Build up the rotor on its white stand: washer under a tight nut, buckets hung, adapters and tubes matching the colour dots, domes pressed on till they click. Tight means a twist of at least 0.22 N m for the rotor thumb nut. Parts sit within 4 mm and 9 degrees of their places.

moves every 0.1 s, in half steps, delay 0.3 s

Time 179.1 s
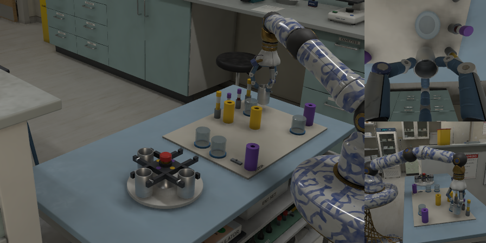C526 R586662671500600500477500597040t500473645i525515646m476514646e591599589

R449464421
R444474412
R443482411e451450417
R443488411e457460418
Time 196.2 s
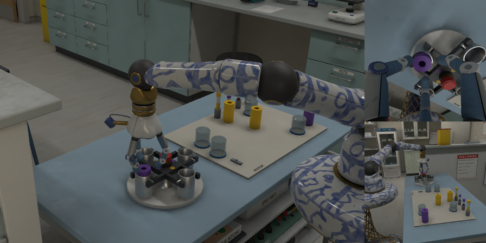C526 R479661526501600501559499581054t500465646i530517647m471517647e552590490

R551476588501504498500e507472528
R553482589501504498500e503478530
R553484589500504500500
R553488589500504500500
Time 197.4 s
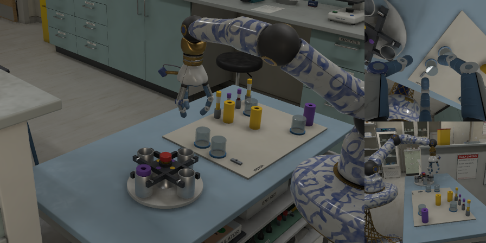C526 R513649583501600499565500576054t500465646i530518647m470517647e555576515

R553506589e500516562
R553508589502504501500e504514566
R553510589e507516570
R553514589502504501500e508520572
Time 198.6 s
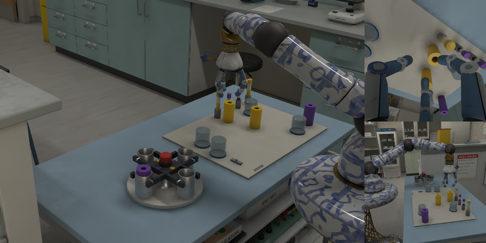C526 R547660639501600499571500571054t500465646i530518647m470517647e561590560

hold
hold
R500498500
R500500500
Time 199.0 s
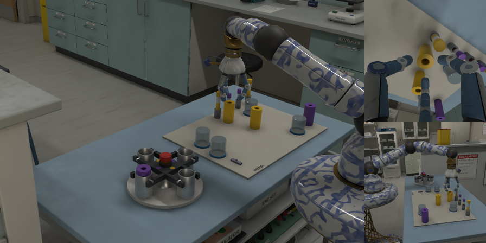C526 R548664642501600499571500570054t500465646i530518647m470517647e562591562

R500508500e496508500
R500516500e494512499
R500522500e494512499
R500522500
R500518500
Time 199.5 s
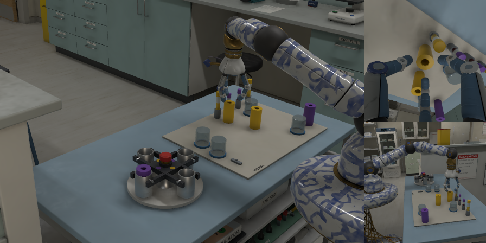C526 R548665642501600500571500570054t500465646i530518647m470517647e561593562

R502512501
R502506501
hold
hold
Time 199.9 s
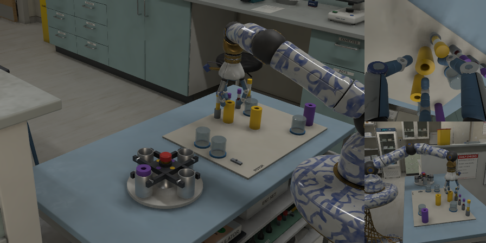C526 R548669642501600500571500570054t500465646i530518647m470517647e560594562

Rt500505500i495497500m505497500
Rt500511500i490494500m510494500
Rt500511500i490494500m510494500
Rt500503499i494497498m506497498
Rt500514494i481489490m519489490
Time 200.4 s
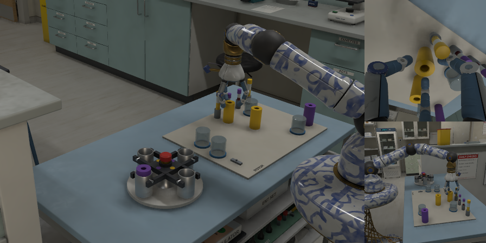C526 R549670642501600500571500570049t500467646i528516647m472516647e560594562

Rt500525487i469482479m531482479
Rt500531483i464479473m536480473
Ri465480474
Rt500529484i466480475
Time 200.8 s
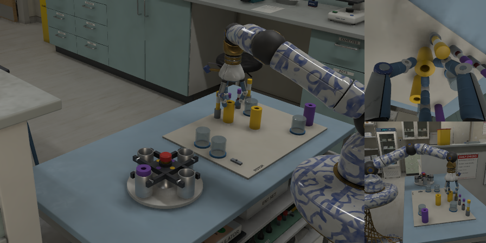C526 R549670642501600500571500570034t500474646i521512646m479512646e560594562

hold
hold
R500486500
R497472496
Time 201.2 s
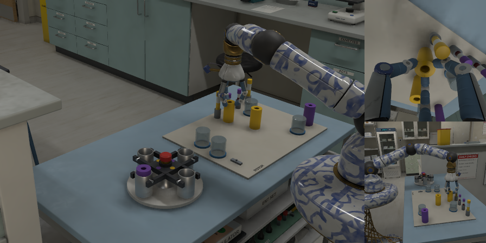C526 R549670642501600500571500570032t500476645i520512645m479512645e560594562

R490456484
R477448469t500530483i464478472m537479472
R460450448t500532481i462477469m539478469
R448456431m539478468
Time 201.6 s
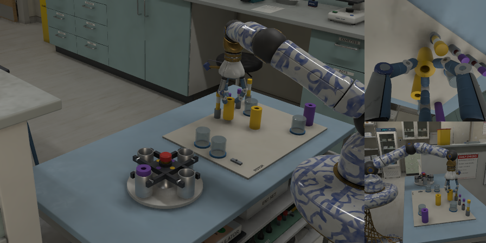C526 R547664641500600500571500570032t500476645i520512645m479512645e561591560

R442464422e479476432
R438472420e479482432
R438478420e483484437
R438480420e487488439
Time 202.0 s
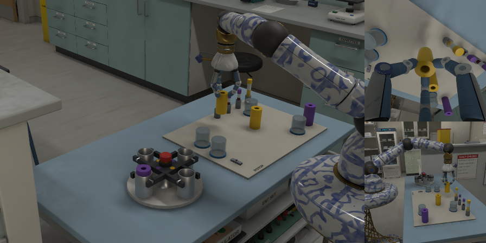C526 R537655627500600500571500570032t500476645i520512645m479512645e557585547

R439482418499500502500e489490439
R437486417
R437488419
R437488419
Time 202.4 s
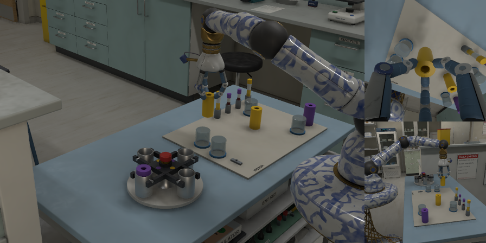C526 R523650609500600500571500570032t500476645i520512645m479512645e554581533

R437490417
R437490417e491508454
R437492417
R437494417
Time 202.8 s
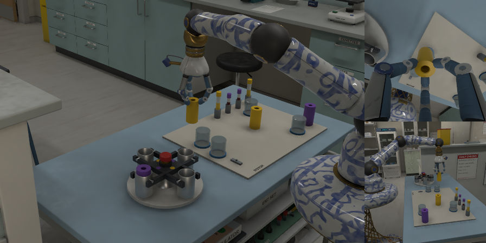C526 R509648591500600500571500570032t500476645i520512645m479512645e553580522

R437496417
R439496418
R437496417e489522477
R438498420i463476469e486528482
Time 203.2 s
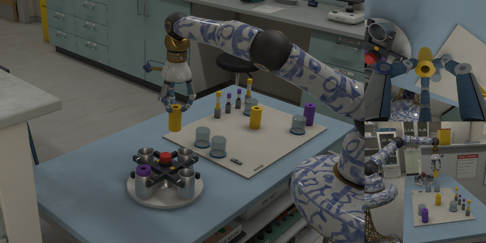C526 R494647573500600500571500570032t500476645i520512645m479512645e551583513

R445502430
R457504442
R471506459
R482506476
